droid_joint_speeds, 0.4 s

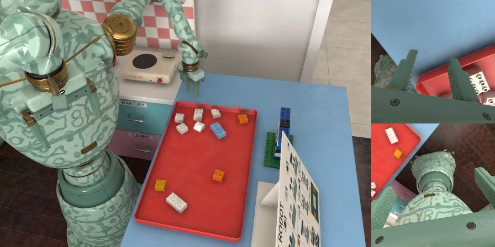R joints 143 23 -94 93 -94 126 -152, 403 -76 474, 0 0 -100, 0 -100 0, 110. L joints 73 126 -113 135 -128 56 85, 135 481 56, 0 -1 -100, 100 -9 0, 44. Torso joints 285. Base. Camera 927 -190 964, -54 42 -73, 67 74 -6

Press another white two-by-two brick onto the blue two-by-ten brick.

[0.00, -0.01, 0.01, 0.00, 0.00, 0.00, 0.01, 0.00, 0.00, 0.01, -0.01, -0.01, 0.02, -0.02, -0.02, 0.60, 0.000, 0.129, -0.185, -0.006]
